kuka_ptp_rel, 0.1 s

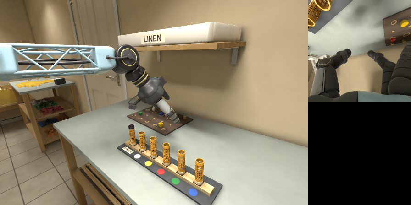R joints -10 -2 -7 96 -15 52 -61, 708 -19 158, 58 -16 -80, 33 94 4, 49, tips 0 -37 176, 30 123 159, 0 35 178, -30 123 159. Torso joints 78. Camera 358 -481 416, 48 81 -33, 85 -52 -5

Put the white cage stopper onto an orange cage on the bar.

PTP_REL {A1 -0.80, A2 1.27, A3 0.81, A4 -0.87, A5 0.33, A6 0.33, A7 -0.57}
GRIP(49.3)
